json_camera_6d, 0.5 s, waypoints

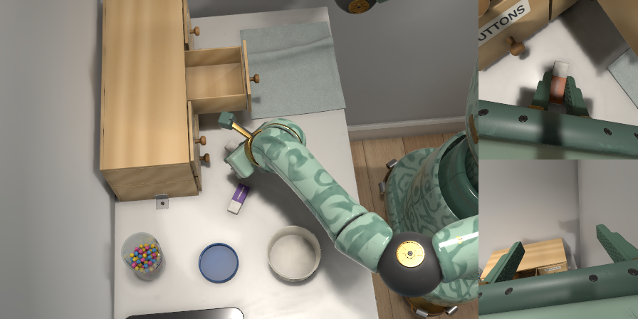R 33 -444 959, -97 10 24, -1 -94 35, 110. L 0 -15 1213, -32 4 95, 71 -65 27, 21. Camera 1119, -4 -40 -91
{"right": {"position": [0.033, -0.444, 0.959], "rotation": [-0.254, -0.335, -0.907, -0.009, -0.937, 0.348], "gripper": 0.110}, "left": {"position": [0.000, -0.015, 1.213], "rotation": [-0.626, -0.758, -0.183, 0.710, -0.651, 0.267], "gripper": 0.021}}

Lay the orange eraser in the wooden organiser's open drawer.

{"right": {"position": [0.033, -0.444, 0.959], "rotation": [-0.254, -0.335, -0.907, -0.009, -0.937, 0.348], "gripper": 0.110}, "left": {"position": [0.008, -0.038, 1.132], "rotation": [-0.729, -0.644, -0.232, 0.567, -0.758, 0.322], "gripper": 0.015}}
